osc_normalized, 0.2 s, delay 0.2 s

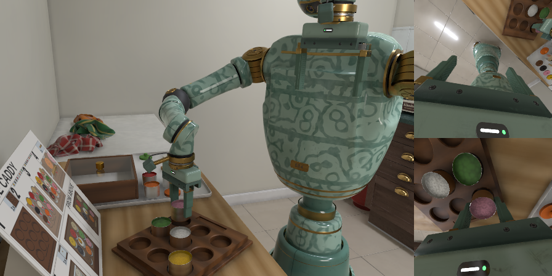R 487 -147 882, 1 0 -100, -10 -100 0, 49. L 357 152 1222, -1 -1 -100, 0 -100 1, 110. Base. Camera 988 446 1296, -68 -68 -27, -71 70 2

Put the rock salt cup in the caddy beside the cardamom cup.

[0.000, -0.001, -0.043, 0.000, 0.000, 0.000, 0.28, 0.000, 0.000, 0.000, 0.000, 0.000, 0.000, -1.00, 0.000, 0.000, 0.000]
